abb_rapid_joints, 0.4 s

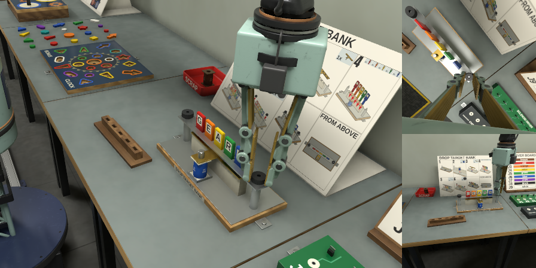R joints 63 50 77 0 53 75, 456 -828 106, 0 0 -100, 67 -74 0, 25. Torso joints 143. Base. Camera 81 -1218 506, 45 71 -54, 86 -51 6
MoveAbsJ [62.6,50.3,76.8,-0.4,52.8,75.4], vmax, fine, tool0;
g_MoveTo 24.6;
Set_torso [143.2];
Set_base [0.0,0.0,0.0];

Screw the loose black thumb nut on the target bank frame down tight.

MoveAbsJ [62.7,50.3,76.8,0.1,52.9,113.3], vmax, fine, tool0;
g_MoveTo 0.0;
Set_base [0.0,0.2,0.0];
